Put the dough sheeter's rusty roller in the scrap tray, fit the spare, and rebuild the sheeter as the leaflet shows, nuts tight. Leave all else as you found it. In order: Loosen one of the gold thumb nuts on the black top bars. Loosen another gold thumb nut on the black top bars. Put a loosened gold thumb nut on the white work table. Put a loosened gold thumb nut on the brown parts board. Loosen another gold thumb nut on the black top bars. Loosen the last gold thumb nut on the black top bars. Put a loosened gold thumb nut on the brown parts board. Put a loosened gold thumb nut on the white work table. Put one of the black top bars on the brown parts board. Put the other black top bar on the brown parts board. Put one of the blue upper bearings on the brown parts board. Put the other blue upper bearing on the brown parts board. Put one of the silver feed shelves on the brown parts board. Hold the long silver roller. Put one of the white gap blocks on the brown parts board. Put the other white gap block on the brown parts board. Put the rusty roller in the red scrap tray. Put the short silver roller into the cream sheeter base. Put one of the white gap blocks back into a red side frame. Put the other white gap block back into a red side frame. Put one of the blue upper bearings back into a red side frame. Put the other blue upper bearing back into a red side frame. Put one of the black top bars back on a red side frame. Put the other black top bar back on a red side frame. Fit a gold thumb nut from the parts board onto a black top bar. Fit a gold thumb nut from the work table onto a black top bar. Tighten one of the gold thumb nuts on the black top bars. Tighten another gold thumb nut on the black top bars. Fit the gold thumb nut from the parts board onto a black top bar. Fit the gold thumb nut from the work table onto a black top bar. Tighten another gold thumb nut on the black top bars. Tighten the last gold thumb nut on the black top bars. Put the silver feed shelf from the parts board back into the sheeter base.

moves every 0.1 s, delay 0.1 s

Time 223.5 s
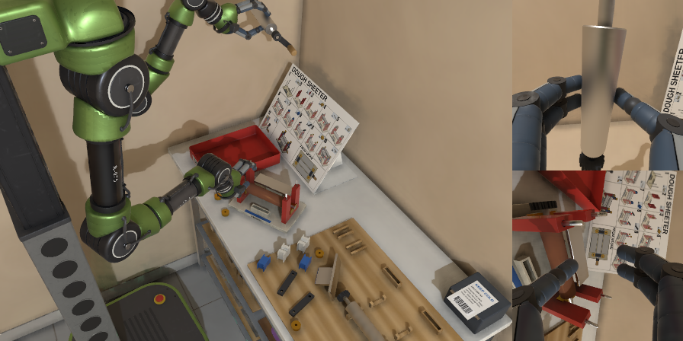C544 R495765521547544576523410537042t500470645i512529647m488529646e420710417 L507665585593517531484598495029t500524644i512478646m488478646e408704544

R499529499e501528501 L498528499e500528500
R499528499e501528501 L498527499e500528500
R499526499e501528501 L498526499e501527501
R499526499e501528501 L499525499e502527501
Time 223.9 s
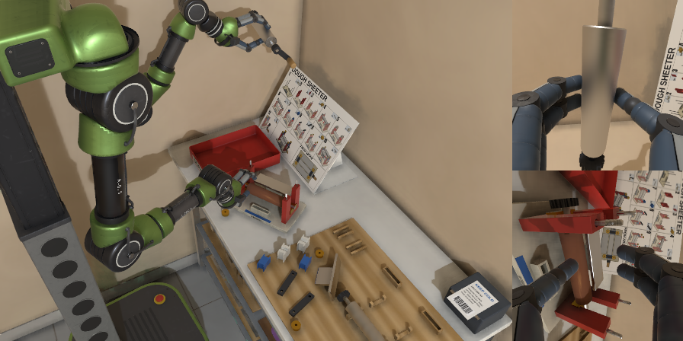C544 R495775520547544576523410537042t500470645i512529647m488529646e420719417 L507675585593517531484599495029t500524644i512478646m488478646e407713543

R499526500e500528501 L499525499e502527501
R499523500e500528500 L499521499e505525502
R499516500e500523500 L499515499e506520503
hold
